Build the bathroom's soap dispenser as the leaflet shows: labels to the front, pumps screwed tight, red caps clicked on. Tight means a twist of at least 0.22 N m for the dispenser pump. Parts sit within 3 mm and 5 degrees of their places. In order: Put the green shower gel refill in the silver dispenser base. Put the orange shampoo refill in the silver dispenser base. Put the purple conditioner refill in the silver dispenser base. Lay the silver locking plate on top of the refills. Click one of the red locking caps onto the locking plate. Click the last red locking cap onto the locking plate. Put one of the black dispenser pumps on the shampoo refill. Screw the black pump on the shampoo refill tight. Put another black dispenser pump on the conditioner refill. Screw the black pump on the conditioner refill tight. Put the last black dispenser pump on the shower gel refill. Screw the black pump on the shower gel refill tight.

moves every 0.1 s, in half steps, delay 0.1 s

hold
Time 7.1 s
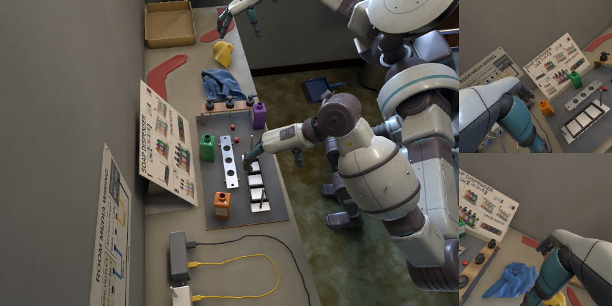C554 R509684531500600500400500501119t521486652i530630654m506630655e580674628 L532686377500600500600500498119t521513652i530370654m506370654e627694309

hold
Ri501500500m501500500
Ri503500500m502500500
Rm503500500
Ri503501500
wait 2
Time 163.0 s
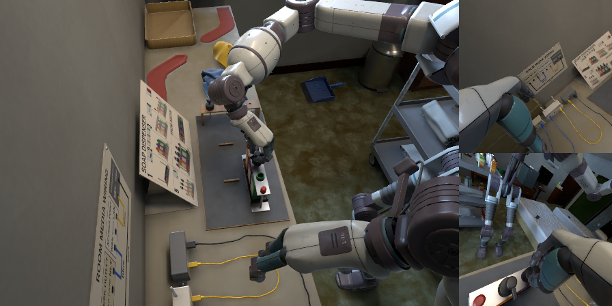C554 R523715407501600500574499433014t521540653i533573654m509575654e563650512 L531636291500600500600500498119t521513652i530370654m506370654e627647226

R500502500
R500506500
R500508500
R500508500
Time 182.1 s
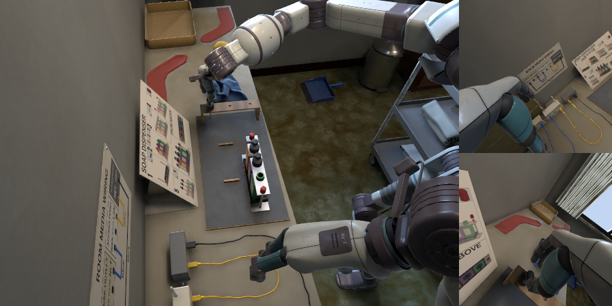C554 R479721485500600500469500595036t521530653i534586654m509586655e579657529 L531636291500600500600500498119t521513652i530370654m506370654e627647226

hold
R500506500
R500514500500498500500
R501526498
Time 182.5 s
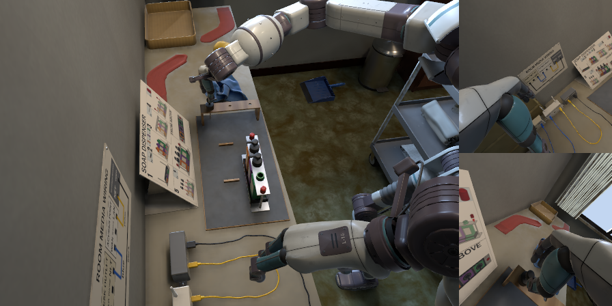C554 R479722485500600500469500595036t521530653i534586654m509586655e579657529 L531636291500600500600500498119t521513652i530370654m506370654e627647226

R501534498t500502500i500499500m500498500
R501532498t500504500i500496500m500496500
R498522499i500499500m500498499
R498510499t500501500m500499500
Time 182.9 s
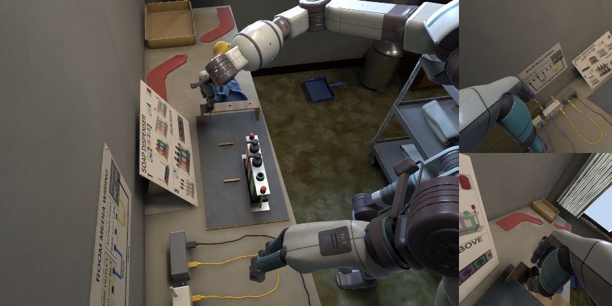C554 R479728485500600500468500595031t522532653i534584654m509584655e579660528 L531636291500600500600500498119t521513652i530370654m506370654e627647226

R500504500t500501500i500498500m500499500
Rt500503499i500498500m500498500
Rt500501500i500499500m500499500
Rt500503500i500498500m500496500
Rt500503500i500496500m500495500
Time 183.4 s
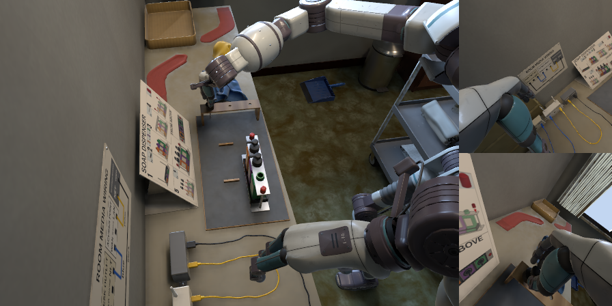C554 R479729485500600500468500595027t522535653i534583654m509582654e579661528 L531636291500600500600500498119t521513652i530370654m506370654e627647226

Rt500504500
Rt500504500i500496500m500495500
Ri500496500m500495500
Rt499503500i500496500m500495500
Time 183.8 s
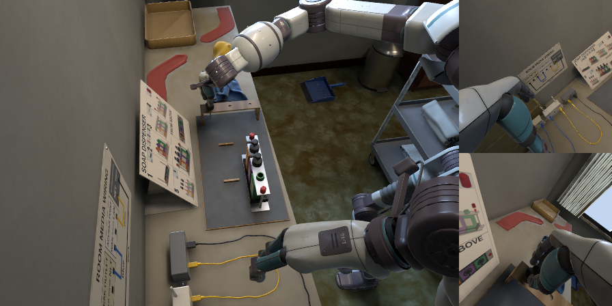C554 R479729485500600500468500595018t522538653i534578654m509576655e579661528 L531636291500600500600500498119t521513652i530370654m506370654e627647226

Rt499498500i500495500m500501500
Ri500495500
Ri500495500
Rt500502500i500500499m500498500
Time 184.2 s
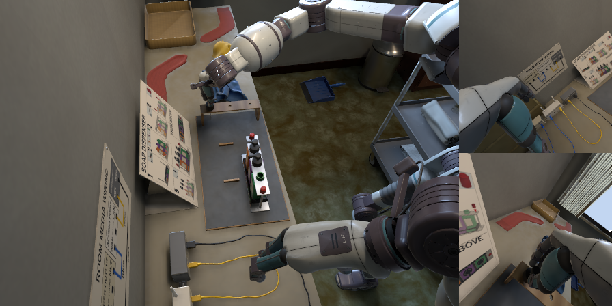C554 R479729485500600500468500595017t521537653i534573655m509576655e579661528 L531636291500600500600500498119t521513652i530370654m506370654e627647226

Rt501507499i500500499m500496499
Rt501508498i499500499
Ri499498500
Rt500506498i499496499m499496498
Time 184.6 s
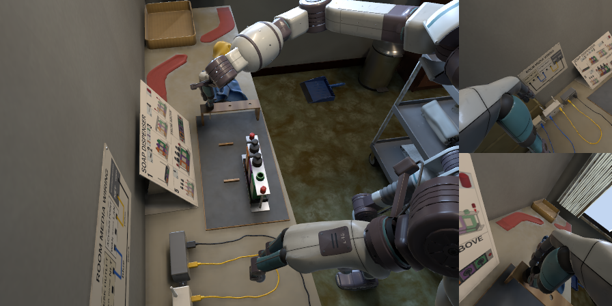C554 R479729485500600500468500595015t522539653i534573654m509575655e579661528 L531636291500600500600500498119t521513652i530370654m506370654e627647226

Rt500507499
hold
hold
R500486500t501509498i499495499m500496499
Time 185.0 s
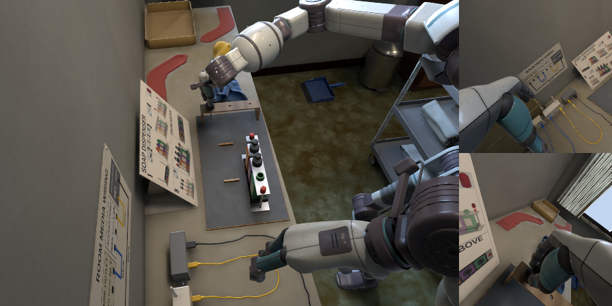C554 R479729485500600500468500595014t521539653i533573654m509574654e579661528 L531636291500600500600500498119t521513652i530370654m506370654e627647226

R500470500m500495499
R500440500e498470510
R500418500t500510497m500495498e499460513
R500396500e496456509
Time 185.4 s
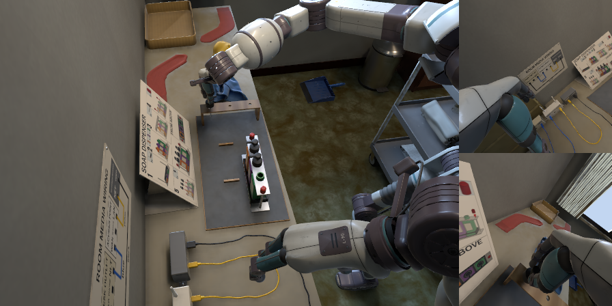C554 R479721485500600500468500595013t521539653i533572655m509574655e579656530 L531636291500600500600500498119t521513652i530370654m506370654e627647226

R501390498500498500500t501512497i499494498m500494497e497456507
R505398489501488498500e500458511
R510412481501476498500e506462516
R522438459501454498500e523472527
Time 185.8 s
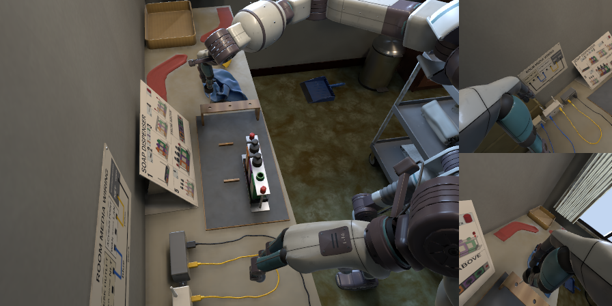C554 R479702484499600500465500594013t521539653i533572655m509574654e578649531 L531636291500600500600500498119t521513652i530370654m506370654e627647226

R529458441500434500500e535478535
R538478427498418499500e544486540
R542488422498410499500e547490542
R543492418498406499500e548492540
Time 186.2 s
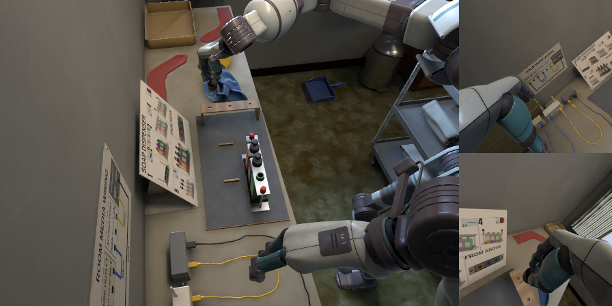C554 R485692471500600501425500566013t521539653i533572655m509574654e586644539 L531636291500600500600500498119t521513652i530370654m506370654e627647226

R542490416497404501500e546492535
R542490416496404500500e538492527
R544490417496404498500e532494522
R544490417496404498500e522496516
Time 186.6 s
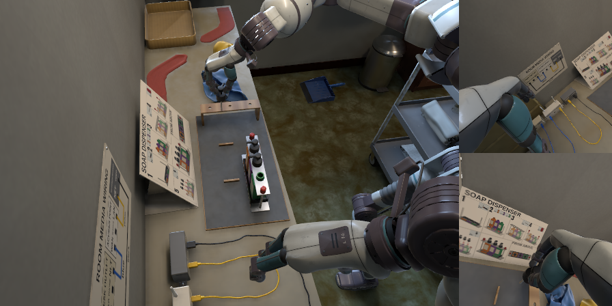C554 R494690455500600502400500505013t521539653i533572655m509574654e593642544 L531636291500600500600500498119t521513652i530370654m506370654e627647226

R542490418496406500500e510498507
R542492418494406498500e496500498
R540490417496404498500e481502488
R540490415496404498500e465506474
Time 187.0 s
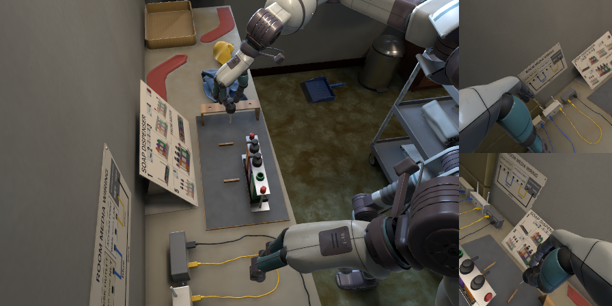C554 R503688438500600502418501443013t521539653i533572655m509574654e592642544 L531636291500600500600500498119t521513652i530370654m506370654e627647226

R540490415496406498500e456512466
R540490415496406498500e442516452
R540492415497406497500t500511497e432520441
R540492415497404497500e423520426
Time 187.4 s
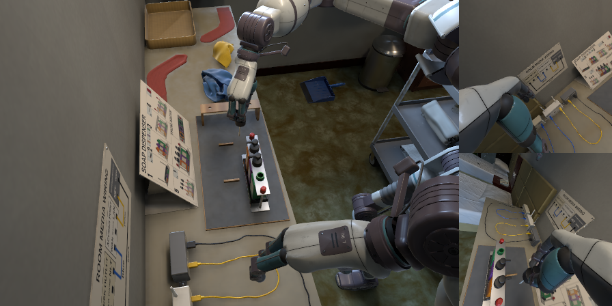C554 R511686421498600501471500404013t521539653i533572655m509574654e582644535 L531636291500600500600500498119t521513652i530370654m506370654e627647226

R540490415499404497500e418518413
R540490415499404497500e414514400
R540494415502408496500e414512392
R537504424502416496500e424512394
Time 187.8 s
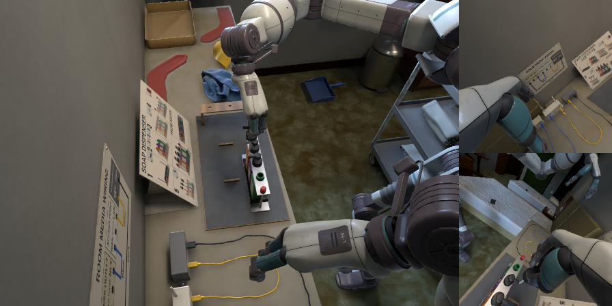C554 R520684405499600499536500407013t521539653i533572654m509574654e565647517 L531636291500600499600500498119t521513652i530370654m506370654e627647226

R530516435501428498500e440514407
R521536457501452498500e463520434
R512552477501474498500e483526462
R505548493501490498500
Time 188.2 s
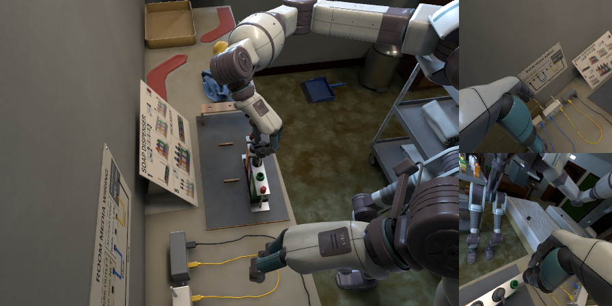C554 R525688393500600500572500431013t521539653i533572654m509574654e557651503 L531637290500600500600500498119t521513652i530370654m506370654e627647226

R503534499
R500518500
hold
R501500498
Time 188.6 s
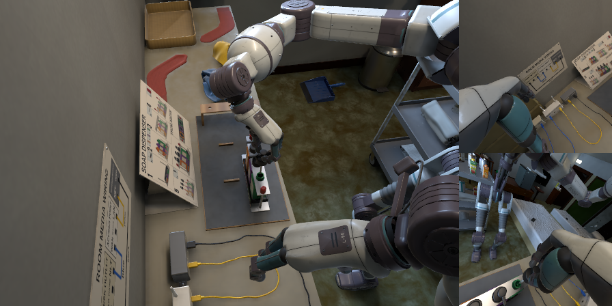C554 R526694393500600500574500433013t521539653i533572654m509574654e557654502 L531636291500600500600500498119t521513652i530370654m506370654e627647226

hold
hold
hold
R498504499
R499518497
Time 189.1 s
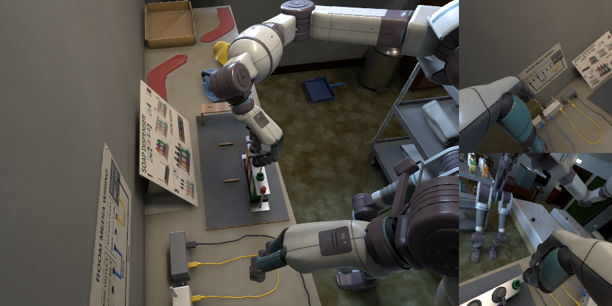C554 R526694393500600500574500433013t521539653i533572654m509574654e557654502 L531636291500600500600500498119t521513652i530370654m506370654e627647226

R499536497503500499500
R501554498
R500564500e507526499
R500566500e508526501
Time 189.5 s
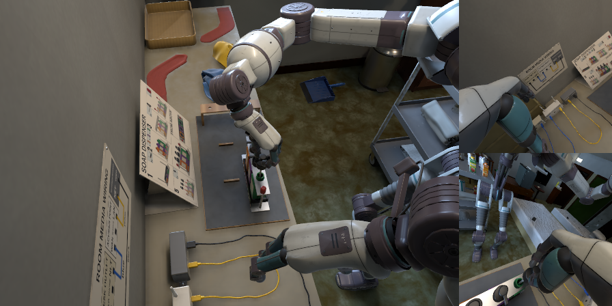C554 R526701392501600501574500433013t521539653i533572654m509574654e558657501 L531636291500600500600500498119t521513652i530370654m506370654e627647226

R499558502e506524501
R502546501e506522501
R500528500e504512502
R498516499
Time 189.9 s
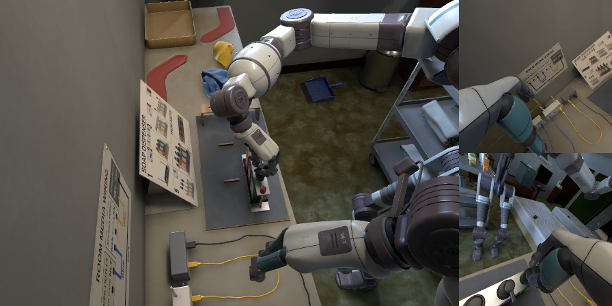C554 R526713392501600501574500433013t521539653i533572654m509574654e559662501 L531636291500600500600500498119t521513652i530370654m506370654e627647226

R500512500
R500506500
hold
hold
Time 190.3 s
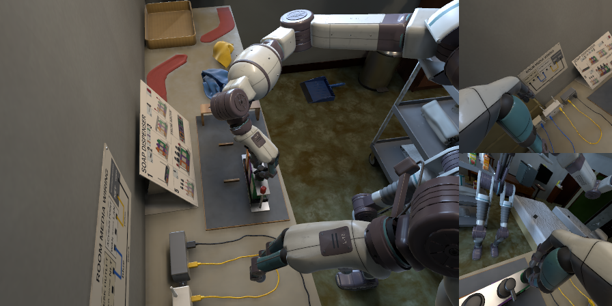C554 R526715392501600501574500433013t521539653i533572654m509574654e559663501 L531636291500600500600500498119t521513652i530370654m506370654e627647226

R502500501
R502494501
R501488503
R499486502
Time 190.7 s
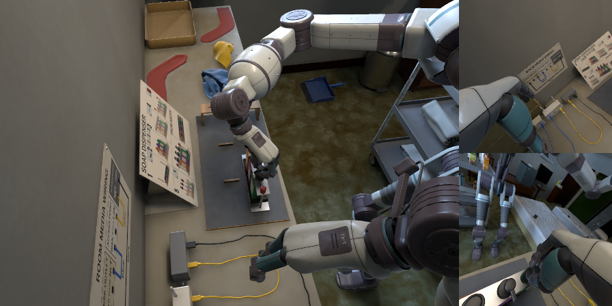C554 R526714392501600501574500433013t521539653i533572654m509574654e559662501 L531636291500600500600500498119t521513652i530370654m506370654e627647226

R500490500
hold
hold
hold
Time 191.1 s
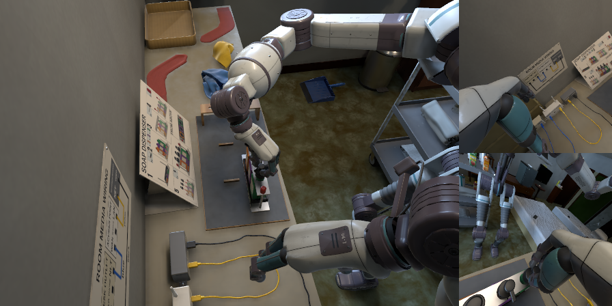C554 R526712392501600501574500433013t521539653i533572654m509574654e559662501 L531636291500600500600500498119t521513652i530370654m506370654e627647226

R499500502498500499500
R501502503
R500510504499500497500
R501514503
R501516503
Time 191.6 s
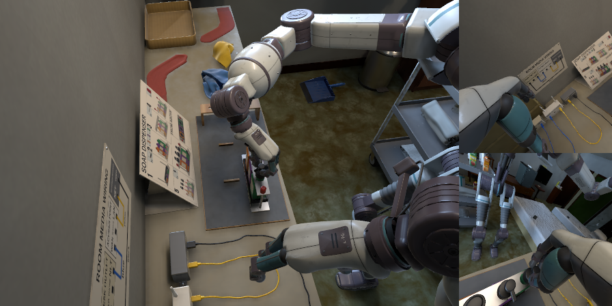C554 R526713393501600500574499433013t521539653i533572654m509574654e559662502 L531636291500600500600500498119t521513652i530370654m506370654e627647226

R500510500
R500506500
hold
hold
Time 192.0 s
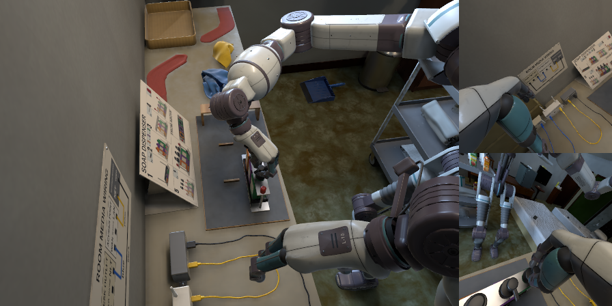C554 R526716393502600500574499433013t521539653i533572654m509574654e560664502 L531636291500600500600500498119t521513652i530370654m506370654e627647226

hold
R500502500
R500506500
R500508500
R500508500
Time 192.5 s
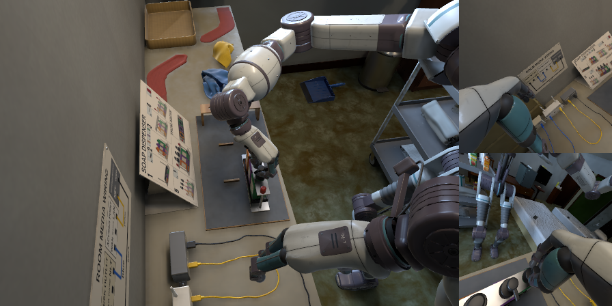C554 R526716393502600500574499433013t521539653i533572654m509574654e560664502 L531636291500600500600500498119t521513652i530370654m506370654e627647226

hold
R500502500
hold
hold
R500502500500520500500e511496520
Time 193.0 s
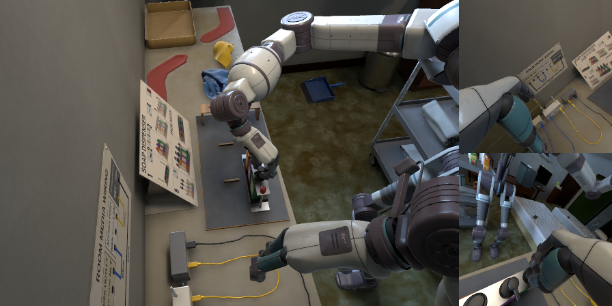C554 R526717393502600500574499433013t521540653i533572654m509574654e560665502 L531636291500600500600500498119t521513652i530370654m506370654e627647226

R500502500500544500500
R499500502500568500500
R501502503498582499500e547500572
R499502502497590501500
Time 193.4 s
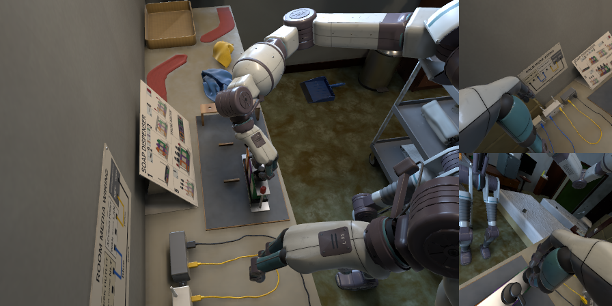C554 R526717393502600501554500416013t520540653i533572654m509574654e564664508 L531636290500600500600500498119t521513652i530370654m506370654e627647226

R499502502497590501500
R500502500497578501500
R500502500497562501500
R500500500497536501500e517492522
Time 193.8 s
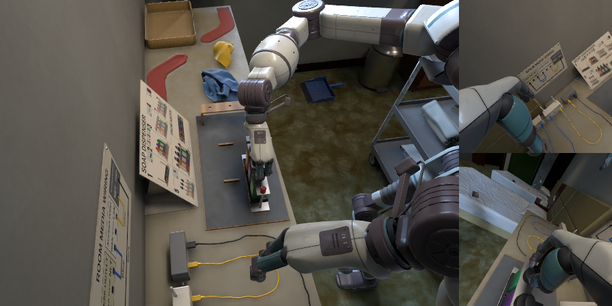C554 R526717393502600499492499400013t520540653i533572654m509574654e573663522 L531636291500600500600500498119t521513652i530370654m506370654e627647226

hold
hold
hold
hold
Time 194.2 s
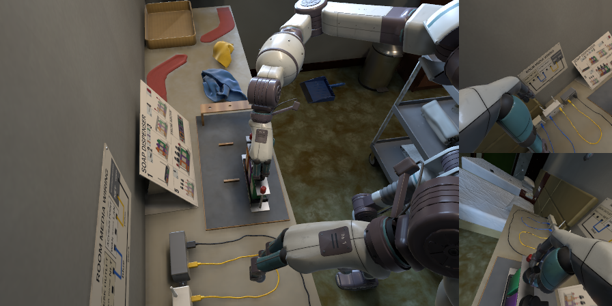C554 R526717393501600498482498402013t520540653i533572654m509574654e574662523 L531636291500600500600500498119t521513652i530370654m506370654e627647226

Rt501506498i500498499m500497499
Rt501500500i500499500m500499500
Rt500499500i500501500m500501500
hold
R500502500t500499500i500501500m500501500
Rt500499500i500501500m500501500
Rt500497500i500503500m500503500
Ri499504500m500504500
Rt500499500m500502500
